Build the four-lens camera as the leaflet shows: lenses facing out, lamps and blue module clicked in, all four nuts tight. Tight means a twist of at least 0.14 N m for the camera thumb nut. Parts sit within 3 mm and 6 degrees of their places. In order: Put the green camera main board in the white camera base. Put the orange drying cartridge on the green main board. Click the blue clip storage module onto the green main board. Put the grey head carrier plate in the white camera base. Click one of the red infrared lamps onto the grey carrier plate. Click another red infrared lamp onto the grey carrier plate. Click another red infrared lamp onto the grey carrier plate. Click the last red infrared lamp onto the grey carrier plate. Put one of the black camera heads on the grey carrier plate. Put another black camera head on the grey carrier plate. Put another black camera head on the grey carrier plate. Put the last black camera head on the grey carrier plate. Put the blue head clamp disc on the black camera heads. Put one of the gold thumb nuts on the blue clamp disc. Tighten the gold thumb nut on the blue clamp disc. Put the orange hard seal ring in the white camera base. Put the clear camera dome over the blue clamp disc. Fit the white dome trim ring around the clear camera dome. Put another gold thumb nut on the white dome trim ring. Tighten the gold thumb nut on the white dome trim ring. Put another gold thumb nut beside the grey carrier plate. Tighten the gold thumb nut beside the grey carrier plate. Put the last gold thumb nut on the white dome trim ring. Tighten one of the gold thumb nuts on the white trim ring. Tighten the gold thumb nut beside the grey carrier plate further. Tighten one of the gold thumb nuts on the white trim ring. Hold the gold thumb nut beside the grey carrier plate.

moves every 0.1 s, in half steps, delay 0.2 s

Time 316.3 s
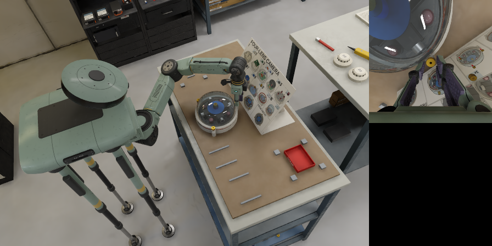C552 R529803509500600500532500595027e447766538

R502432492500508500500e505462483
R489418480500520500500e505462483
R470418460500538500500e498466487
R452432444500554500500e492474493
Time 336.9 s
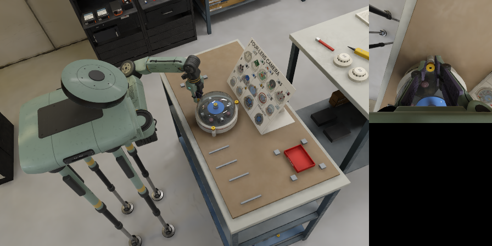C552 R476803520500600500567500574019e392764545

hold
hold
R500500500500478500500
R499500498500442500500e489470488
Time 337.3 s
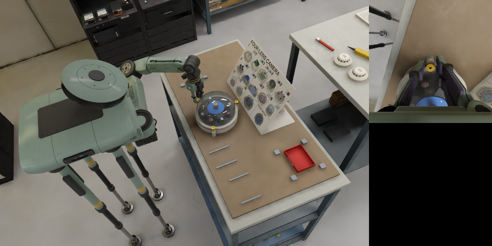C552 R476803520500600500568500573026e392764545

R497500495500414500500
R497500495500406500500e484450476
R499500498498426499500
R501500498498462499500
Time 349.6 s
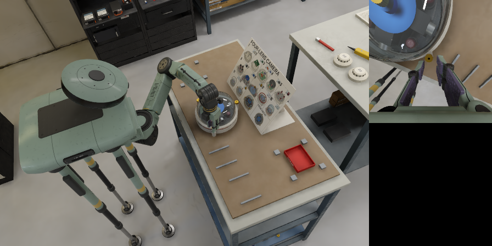C552 R495795465500600501578500437034e447756535

R525458424500456500500e565476444
R522464434498464499505e557486450
R516476453498474499500e532484462
R510482467498482499500e525492474
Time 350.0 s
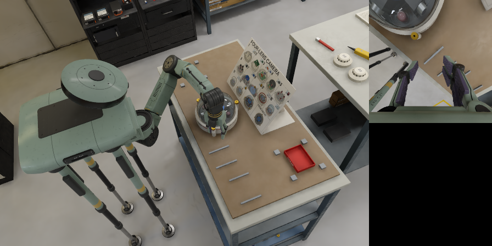C552 R499786450500600501593501462057e456748525

R505492485500490500500e516504488
hold
hold
hold
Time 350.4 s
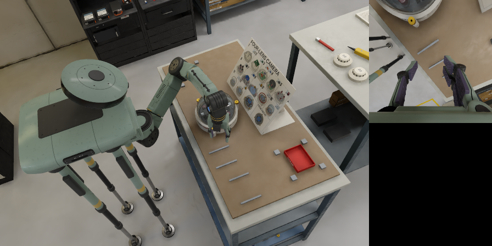C552 R502782442500600501597500476060e462747519

R500500500
hold
hold
hold
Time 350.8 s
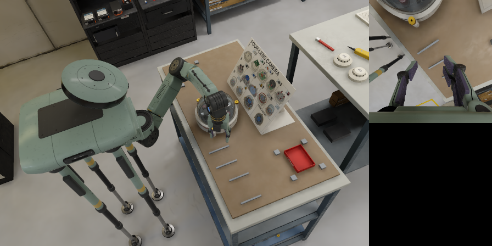C552 R502782442500600501597500476060e462747519

hold
hold
hold
hold
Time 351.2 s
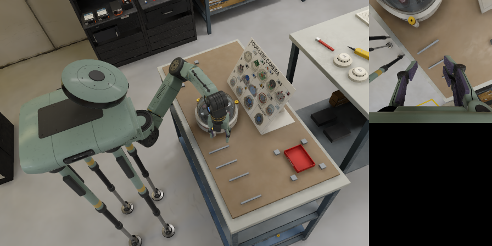C552 R502782442500600501597500476060e462747519

done
